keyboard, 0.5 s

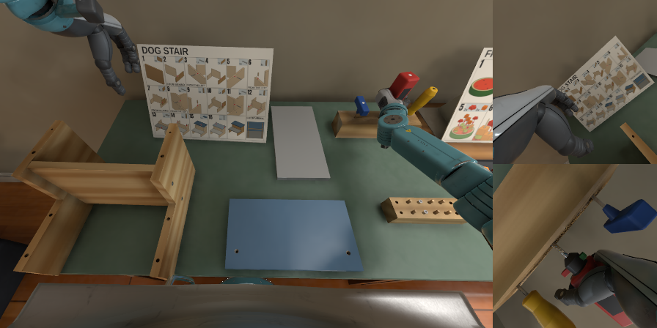R 520 422 559, 89 6 45, -45 -1 89, 0, tips 29 26 126, 20 39 106, 5 31 95. L -238 231 365, 0 100 -1, -1 -1 -100, 59, tips 16 -9 124, 21 -83 125, 4 -83 125. Base. Camera 1369, 0 83 56, 100 0 0

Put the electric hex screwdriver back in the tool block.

R> f7 L> x1
